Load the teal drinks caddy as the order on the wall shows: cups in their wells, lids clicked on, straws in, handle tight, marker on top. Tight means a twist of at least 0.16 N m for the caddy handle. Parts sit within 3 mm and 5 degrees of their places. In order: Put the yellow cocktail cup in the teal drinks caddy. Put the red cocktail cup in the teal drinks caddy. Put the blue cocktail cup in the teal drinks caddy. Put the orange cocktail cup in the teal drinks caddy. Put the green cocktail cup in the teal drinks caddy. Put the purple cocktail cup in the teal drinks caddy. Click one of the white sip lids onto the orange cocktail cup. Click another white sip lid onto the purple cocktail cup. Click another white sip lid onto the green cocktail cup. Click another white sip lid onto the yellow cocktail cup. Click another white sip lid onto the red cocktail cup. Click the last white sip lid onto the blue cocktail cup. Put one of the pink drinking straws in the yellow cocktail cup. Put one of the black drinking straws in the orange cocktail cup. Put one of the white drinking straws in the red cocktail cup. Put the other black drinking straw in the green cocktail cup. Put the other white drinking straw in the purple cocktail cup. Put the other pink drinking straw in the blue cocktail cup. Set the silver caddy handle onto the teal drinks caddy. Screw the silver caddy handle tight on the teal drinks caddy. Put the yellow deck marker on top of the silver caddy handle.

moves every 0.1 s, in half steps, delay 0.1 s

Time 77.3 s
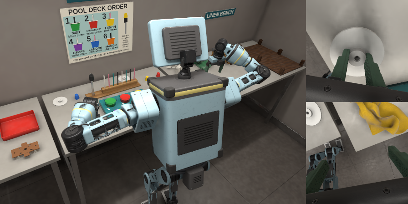C539 R622706590499600500592501540110e684679552 L427763489500600500500500600028e428695414

B511524514
B513527516
B515531518
B516534520
B516536521
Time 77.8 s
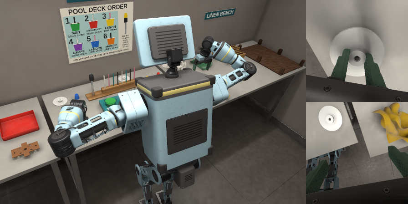C539 R599706594499600500589500545110e665679559 L410763482500600500494500600028e417695407

B516536522
B517536522
B517536522
B516536521
B516534520
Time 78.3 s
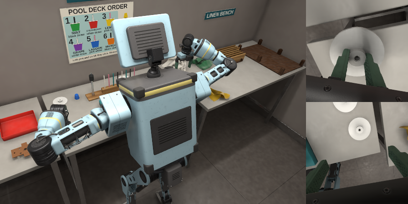C539 R566706597500600500585500552110e636679568 L388763470500600500486500599028e401695396

B514531518
B513528516
B511524514
B509520512
B507515510
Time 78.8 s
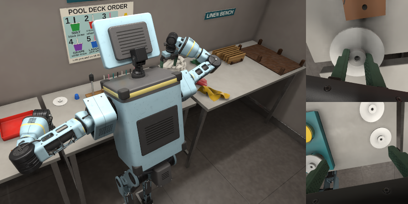C539 R541706598500600500582500557110e611679573 L371763459500600500480500598028e388695386

B505510506
B503505503
hold
hold
R502500499
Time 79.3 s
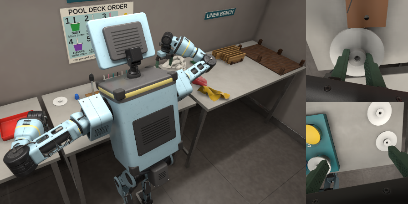C539 R535706598500600500581500559110e604679575 L367763457500600500478500598028e385695383

hold
hold
hold
hold
L504488507
L510476517500502500500
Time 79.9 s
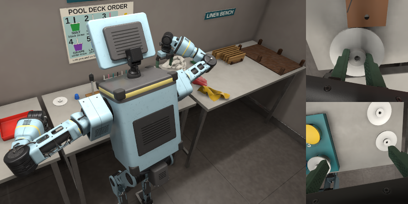C539 R535706597500600500581500559110e604679575 L367763457500600500478500598028e385695383

L527466540500504500500
L543464563500506500500
L557468578500508500500
L564472583499510498500
L570476581501510497500
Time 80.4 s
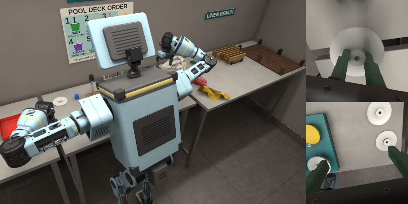C539 R535706597500600500581500559110e604679575 L376755469499600500482500598028e375690393

L574480579502508499500
L577482577502508499500e451456621
L580482573501510497500e462452626
L582482570499510498500e473456633
L584484566500510500500e485464633
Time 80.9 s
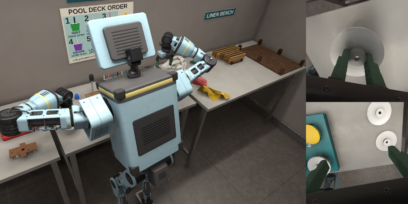C539 R535706597500600500581500559110e604679575 L396749491500600500491500600028e361679424

L588484564502510499500e501468637
L592484559501510497500e510472632
L594484555501510497500e523476631
L595484552502510499500e535478628
L596484547502508499500e547476621
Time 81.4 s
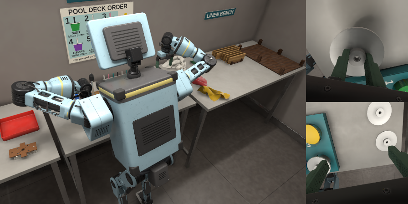C539 R535706597500600500581500559110e604679575 L420745508500600499500501600028e362671462

L599488540499508498500
L601490539500510500500
L602492537502510499500
L599496529502508499500e574494591
L591504522499508498500e573498578
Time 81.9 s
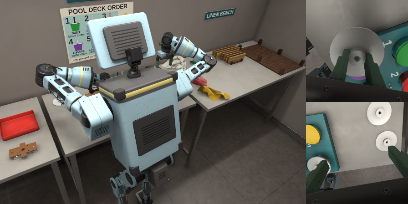C539 R535706598500600500581500559110e604679575 L447741519500600500509500600028e378667494

L563512516499506498500
L536516509502504499500
L513514502
L503504501
hold
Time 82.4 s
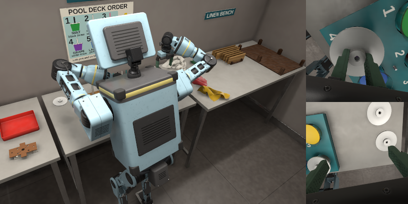C539 R535706598500600500581500559110e604679575 L462744523500600500513500599028e390668507

hold
L499510498
L496520498
L498524497
L499522498
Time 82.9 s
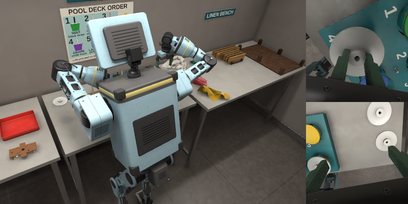C539 R535706597500600500581500559110e604679575 L462747523500600500513500599028e390669507

L500522500
L500522500
L499524498
L499522498
L499514498
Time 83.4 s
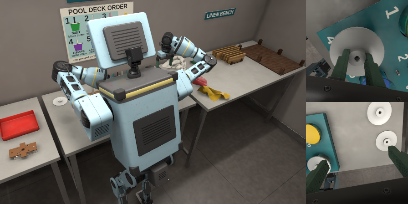C539 R535706597500600500581500559110e604679575 L462749523500600500513500599028e390671507

L499506498
L499496498
L499488498
L500488500
hold
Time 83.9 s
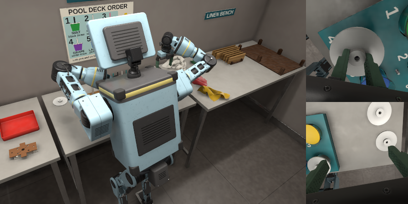C539 R535706597500600500581500559110e604679575 L461747523500600500513500599028e390670507

hold
L500504500
L500510500500500500518
L500508500
hold
hold
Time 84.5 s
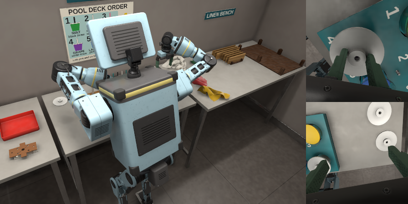C539 R535706597500600500581500559110e604679575 L461748523500600500513500599042e390671507

L500498500
L498486501
L492474502500498500500
L467466511500492500500
L441464522500486500500e455476452
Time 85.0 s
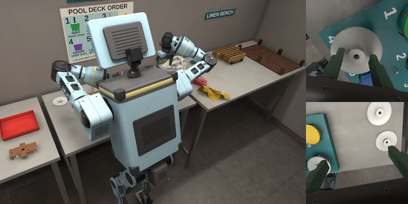C539 R535706598500600500581500559110e604679575 L461745523500600500513500599046e389669506

L415476530500482500500e449486442
L401492534498480501500e447498439
L398504536498478501500
L397508539500478500508
L398514536500478500500
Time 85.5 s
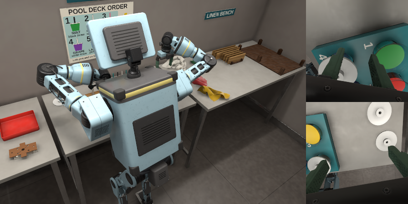C539 R535706597500600500581500559110e604679575 L438740531500600500496500600046e375667491

L398516536501478502500
L400518535501478502500e478510464
L398518536501478502500
L398518536501478502500
L400520535500480500500
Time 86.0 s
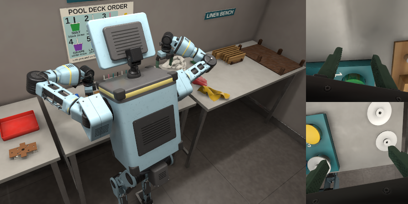C539 R535706597500600500581500559110e604679575 L411745540500600500475500597054e368671479

L400518535500480500500
L400518535501478502500
L400520535501478502500
L400520535501478502500
L400522535501478502500e507516519
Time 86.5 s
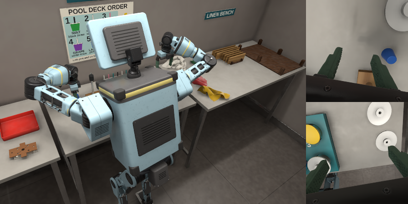C539 R535706597500600500581500559110e604679575 L383750550501600500456500590054e366677477

L402526536501480502500
L410530533499482503500
L420534530500482500500
L445532521501488502500
L470526511501494502500
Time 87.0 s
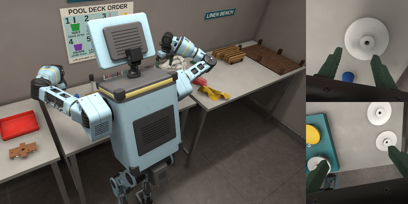C539 R535706597500600500581500559110e604679575 L357757558501600500440501580054e369685485

L490514506
hold
hold
hold
L501514497
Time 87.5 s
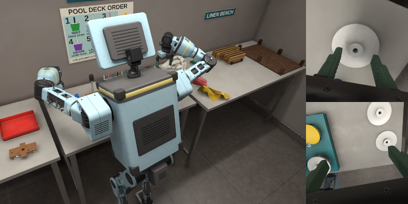C539 R535706597500600500581500559110e604679575 L354761560500600500438500578054e370687487

L503526493
L503532493
L501528497
L500516500
L500506500
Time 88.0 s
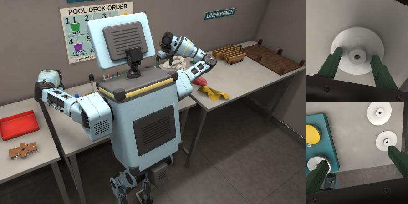C539 R535706597500600500581500559110e604679575 L354767559500600500438500578054e370690487

hold
L500500500500500500464
hold
hold
hold
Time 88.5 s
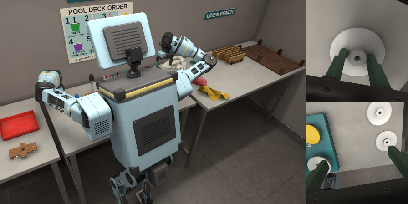C539 R535706597500600500581500559110e604679575 L354767559500600500438500578031e370691487

hold
hold
L500492500
L502478499
L514456496
L535434488
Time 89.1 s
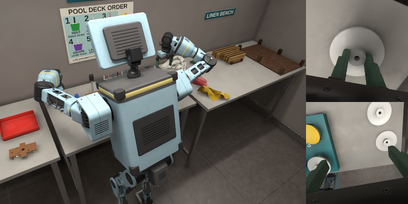C539 R535706598500600500581500559110e604679575 L354764559500600500438500578028e370690486

L561430482
L583440475e487450471
L598454473
L604464475
L606472478
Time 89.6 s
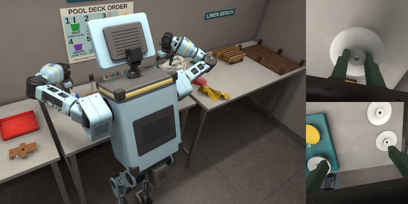C539 R535706597500600500581500559110e604679575 L375748553499600500438499578028e366677479

L611478482
L613482486
L613484490499500498500e520476530
L614486494
L611488498
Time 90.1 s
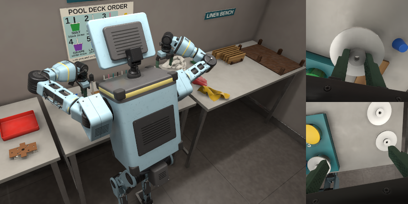C539 R535706597500600500581500559110e604679575 L405743549499600500438500578028e369671482

L610492501
L611490505
L609496511e552488562
L606502513
L583510510
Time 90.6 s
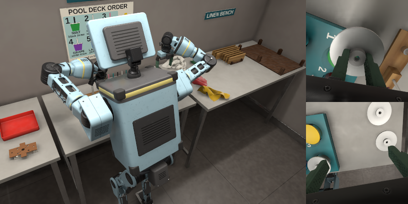C539 R535706597500600500581500559110e604679575 L435741551499600500438500578028e380668497

L554516507501500497500
L526516505
hold
hold
L500500500
hold
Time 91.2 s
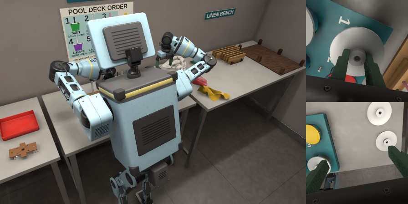C539 R535706597500600500581500559110e604679575 L445744552500600500438500578028e388669505

L499506498
L499514498
L499518498
L500518500
L500518500
L500518500
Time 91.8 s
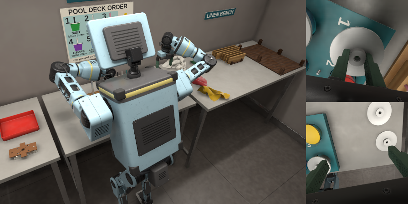C539 R535706597500600500581500559110e604679575 L445747552500600500438500578028e387671505

L500518500
L500524500
L499524498
hold
L499520498
L499512498
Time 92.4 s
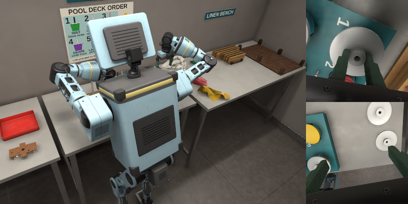C539 R536706597500600500581500559110e604679575 L445748552500600500438500578028e388672506

L499502498
L500494500
L500488500
hold
hold
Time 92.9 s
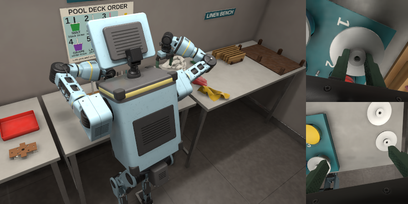C539 R535706598500600500581500559110e604679575 L445747552500600500438500578028e387672505

hold
L500488500
L500480500
L500484500
L500494500
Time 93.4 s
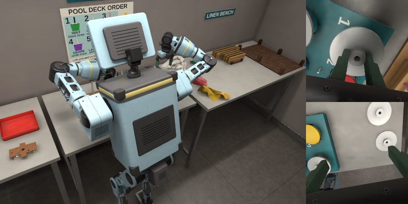C539 R535706598500600500581500559110e604679575 L445745552500600500438500578028e387670505

L500498500
hold
hold
R502494503 L500508500
R505492509 L500516500
R511508519 L500520500
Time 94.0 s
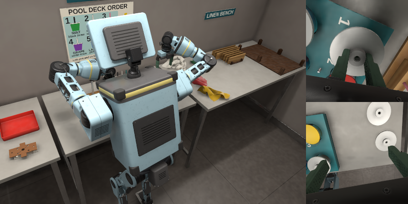C539 R536705598500600500581500559110e604679575 L445745552500600500438500578028e387670505

R519534531500502500500 L500518500500500500518
R526560538 L502512499
R529578543500502500460 L502502499e503494501
R530586545502502499460 L499488498
R528588546502502499460 L495472496
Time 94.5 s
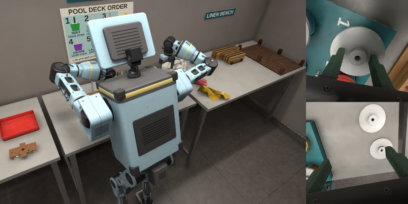C539 R541719608499600500582501557093e607683572 L445748552500600500438500578046e387672506

R526590543500502500468 L480452482
R527590540502502499500 L463440466
R526590538502502499500 L447438450
R522592536 L436444441
R519590531 L430452435e447470413
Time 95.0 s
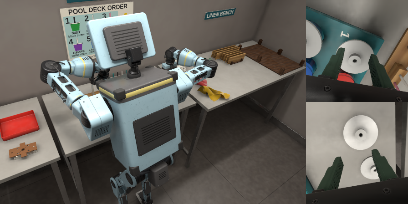C539 R548743619500600499583500556054e608686570 L436734543500600500438500578046e380664496

R514582524 L429456433
R508560514 L429460433
R503538505 L428464431498500501500
R501516502 L427466430
L427466430
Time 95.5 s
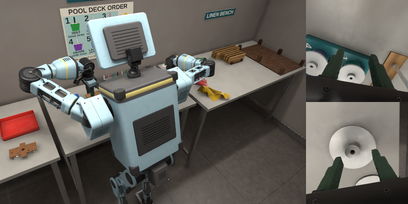C539 R551760624500600500583500555054e606687573 L417722525500600500438500578046e367660470

R499500498500502500500 L427466430e479506391
L425466431e486510392
L426466432e491516393
L426466432
L425468431
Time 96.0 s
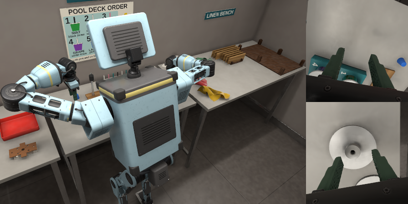C539 R551760623500600500584500555054e606687573 L397713506501600500438500578046e361663440

L424468429499498503500
L424470429
L425474431498500501500
L426480432
L432488438
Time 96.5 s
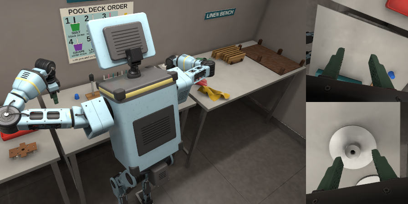C539 R551760623500600500584500555054e606687573 L377705487501600501438500578046e364672416

L452500456
L471510475
L488508491
L496504498
hold
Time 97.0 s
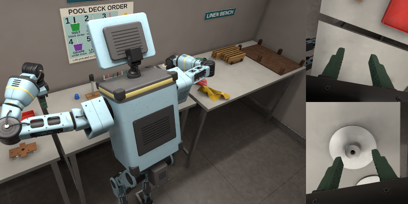C539 R551760624500600500584500555054e606687573 L368706478500600500438500578046e367679406

hold
R491512501
R482526501
R487532501
R497530499
R499518498
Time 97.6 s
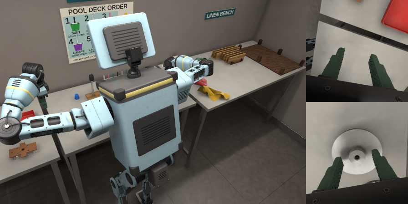C539 R548765624500600500584500555054e604688575 L368706478500600500438500578046e367679406

hold
R500500500
R500500500500500500464
hold
hold
